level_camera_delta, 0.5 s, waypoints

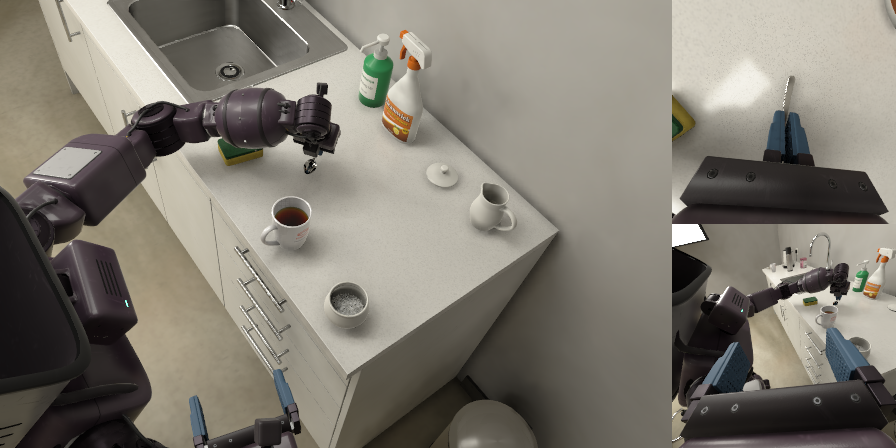R -54 702 242, -33 12 93, 94 -4 34, 94. L 50 953 929, 12 90 41, 96 1 -29, 4. Camera 1015, 8 80 59, 100 -9 0

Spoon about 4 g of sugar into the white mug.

R500500500 L490500484500456500496
